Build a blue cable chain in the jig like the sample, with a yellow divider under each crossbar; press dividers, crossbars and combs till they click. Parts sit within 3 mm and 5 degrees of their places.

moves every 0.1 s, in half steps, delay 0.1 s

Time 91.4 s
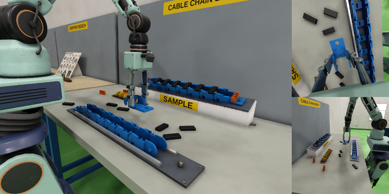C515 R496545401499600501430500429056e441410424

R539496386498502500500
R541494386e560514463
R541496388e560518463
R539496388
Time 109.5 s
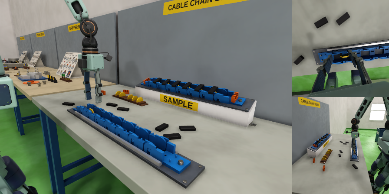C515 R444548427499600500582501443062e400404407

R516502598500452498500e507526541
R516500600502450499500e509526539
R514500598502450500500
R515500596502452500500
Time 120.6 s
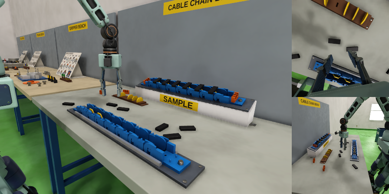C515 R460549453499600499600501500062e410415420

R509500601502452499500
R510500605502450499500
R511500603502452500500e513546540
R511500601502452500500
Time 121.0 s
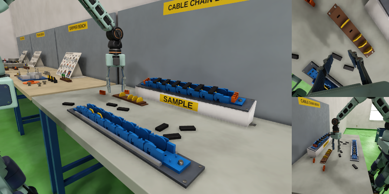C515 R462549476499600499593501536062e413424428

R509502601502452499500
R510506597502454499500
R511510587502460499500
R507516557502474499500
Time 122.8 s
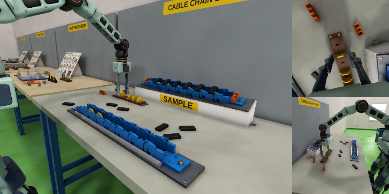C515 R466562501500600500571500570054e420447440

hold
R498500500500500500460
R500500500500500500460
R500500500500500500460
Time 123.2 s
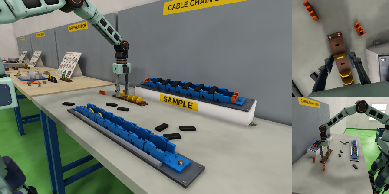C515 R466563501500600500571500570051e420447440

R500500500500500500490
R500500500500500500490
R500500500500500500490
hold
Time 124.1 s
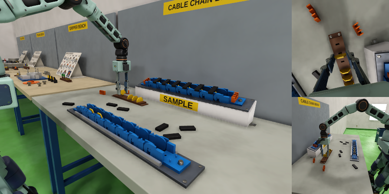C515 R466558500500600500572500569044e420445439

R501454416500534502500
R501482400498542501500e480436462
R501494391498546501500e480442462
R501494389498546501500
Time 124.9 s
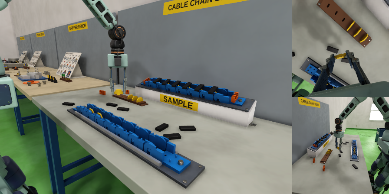C515 R466548457500600500599500513044e414418421

R501496389498546500500
R503494392500544502500
R501496389500546502500
R503496392498546501500e497480469
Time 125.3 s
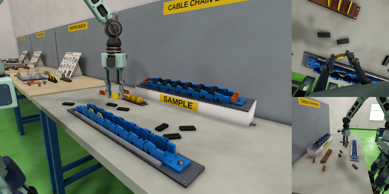C515 R466547432500600501598500478044e413411412

R503496392498546501500e497482470
R501496389498546500500
R502498387498546500500
R502504394498544501500
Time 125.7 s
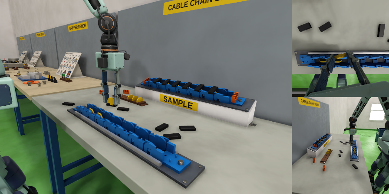C515 R466546405500600500582500442044e414406401

R502532422498532501500
R501556451498520500500
R503554480498510500500
R499536494
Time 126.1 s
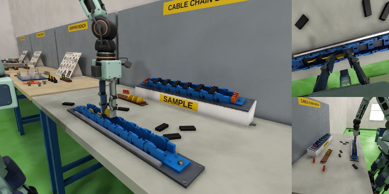C515 R466554393499600499570500429044e420408399

R500516500
hold
R500500500
hold
hold
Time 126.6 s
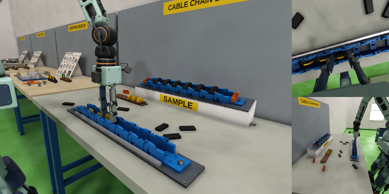C515 R466557393499600499570500429044e424410400

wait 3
R500502502
R500506502
R500510502
R500514502
R500516500
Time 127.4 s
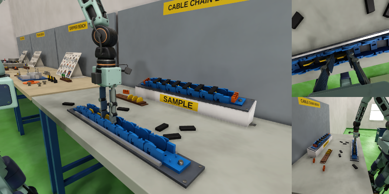C515 R466559394499600499570500429044e426412401

R500516500
R500516500
R500520500
hold
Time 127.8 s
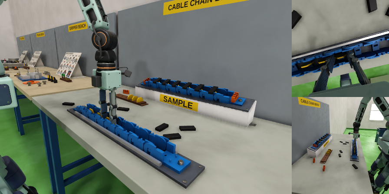C515 R466561394500600499570500429044e427412401

R500516500
R500504500
R500492500
R500490500
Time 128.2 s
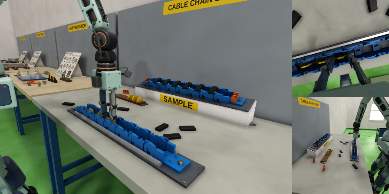C515 R466561394499600499570500429044e427413401

hold
hold
hold
hold
R500502500
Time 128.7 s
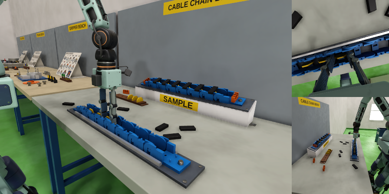C515 R466560394499600499570500429044e426412400

R500506500500500500512
R500506500
hold
hold
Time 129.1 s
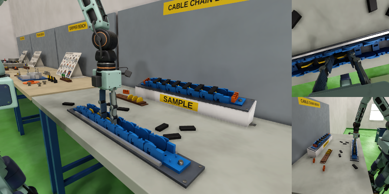C515 R466561394499600499570500429056e427412401

hold
hold
R500484500
R500466502500498500505
R500446516500490500500e452474505
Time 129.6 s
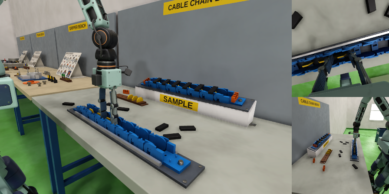C515 R466557394499600499570500429060e424410400

R504438538500482500500
R509458568500468500500
R512484591500456500500
R513500602498452500500
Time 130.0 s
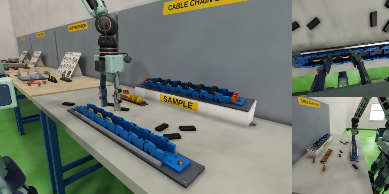C515 R468549404500600500582500443062e416407401

R513500602500452500500
R513500604502450500500
R513500602502450500500
R513502602500452500500
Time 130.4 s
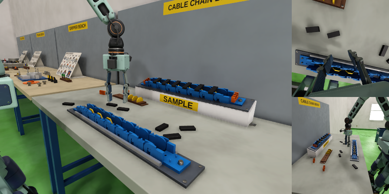C515 R471549426499600499597500476062e416411409

R513502604500452500500
R513500602502450499500e508530537
R513500602502450499500
R512500599502452499500
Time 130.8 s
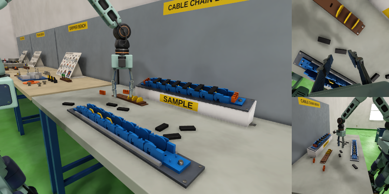C515 R474549449500600499599501514062e418417417

R512502599502452500500
R514500600502452500500
R516500600502452499500
R513504593502454499500
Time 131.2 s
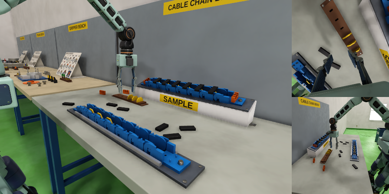C515 R477549471499600499587501549062e422426425

R510510580502460499500
R507516557502474499500
R505520532502486499500
R501512513
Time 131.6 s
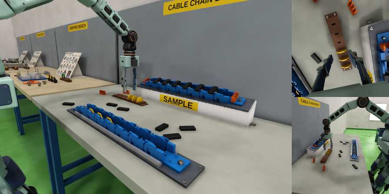C515 R479552486500600499572501569062e425437431

hold
hold
R500500500
hold
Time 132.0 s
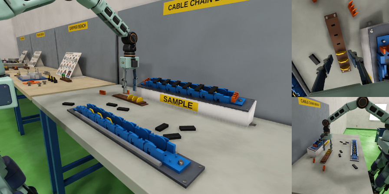C515 R479553487500600500571500570062e426438432

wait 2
R504522499
R506542499500500500492
R504550499
R502542500
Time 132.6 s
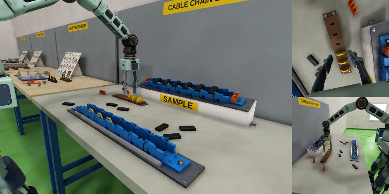C515 R480557486500600500571500570061e427441432

R500524500
hold
hold
R500498502500500500460
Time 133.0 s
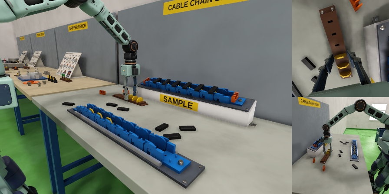C515 R480563486500600500571500570054e429444434

R500500502500500500460
R500500500500500500460
R501502502500500500460
R500502500500500500490
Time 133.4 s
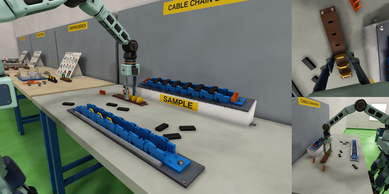C515 R480563486500600500571500570045e428444434

R500502500500500500490
R500502500500500500490
hold
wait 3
R500484500e492492500
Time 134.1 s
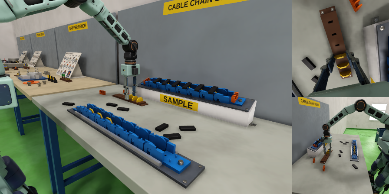C515 R480563486500600500571500570044e428444434

R501464496e489478495
R501440480500508500500e486456482
R500432457500518502500
R498450428500532502500
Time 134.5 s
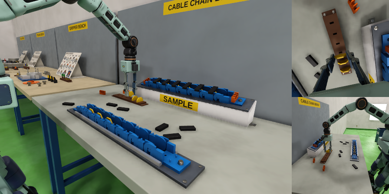C515 R480556485500600500573500569044e426439432

R500480402500542502500
R501496391500546502500
R499496391498546501500
R499496391498546501500
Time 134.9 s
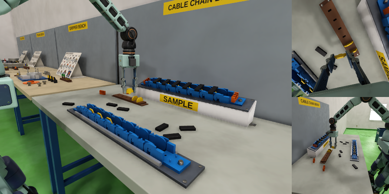C515 R480549462500600501591500541044e423423420

R499498391498548501500
R501498389500548502500e493470468
R501498391500546502500
R499496391498546501500
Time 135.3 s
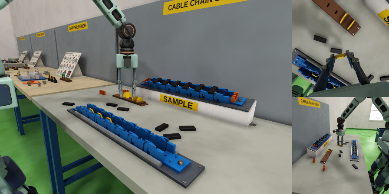C515 R479548438499600501600501506044e421416412

R499496389498548501500
R499498391498546501500
R499498389498546501500
R500496393500546502500
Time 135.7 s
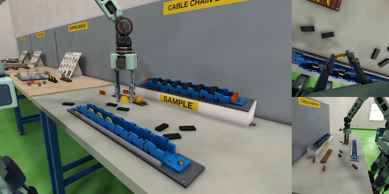C515 R479547417499600501597501474044e422412406

R501496391500548502500
R499500389498548501500
R498506393498544501500
R500530420498534501500
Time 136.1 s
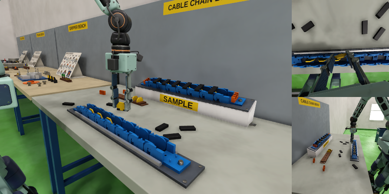C515 R478547394498600501582502442044e423409397

R501554451498520500500e543528500
R501552480498508500500
R499534494
R500516500
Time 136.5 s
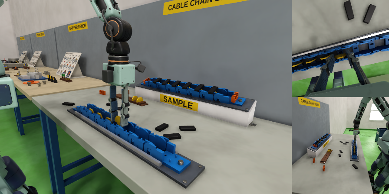C515 R478556381498600500570502429044e431413395

hold
hold
R500500500
hold
hold
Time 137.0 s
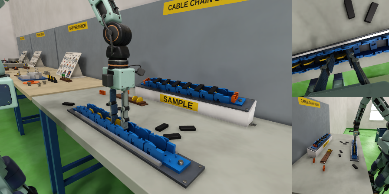C515 R478558381498600500570501429044e433414395

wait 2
R500502500
R501504502
R501510502
R500514500
R500516500
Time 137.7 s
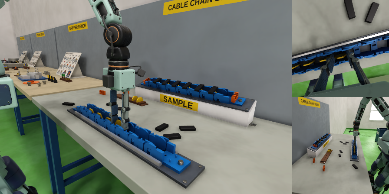C515 R478559382498600500570501429044e434415395

R498516500
R500518500
R500520500
R500522500
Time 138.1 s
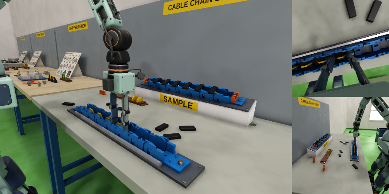C515 R478561381499600500570501429044e436416395

R500518500
R500506500500500502500
R498494500
R498492500
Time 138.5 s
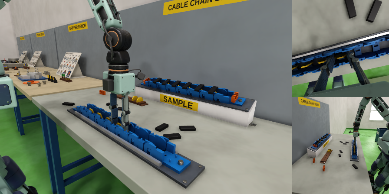C515 R478561381498600500570501429044e436416395

R500492500
hold
hold
hold
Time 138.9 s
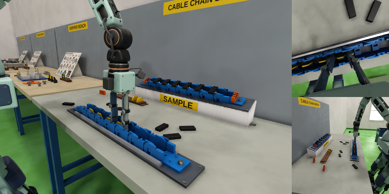C515 R478560382498600500570502429044e435416395

R500504500
R500508500500500500512
hold
hold
